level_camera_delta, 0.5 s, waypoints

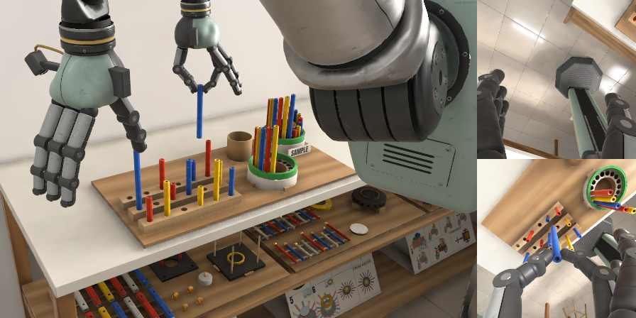R -65 366 1038, 7 100 0, 100 -7 -6, 6, tips 0 -13 144, 23 79 144, 0 11 146, -23 82 144. L -161 310 571, 0 100 0, 51 0 86, 126, tips 0 76 145, 23 -74 147, 0 -74 147, -23 -74 147. Base. Camera 633, 2 46 89, 100 -5 0

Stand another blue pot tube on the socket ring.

R596478557501501499494t500509496i500498500m500485494r500500500 L500500501500500500500 B500500500
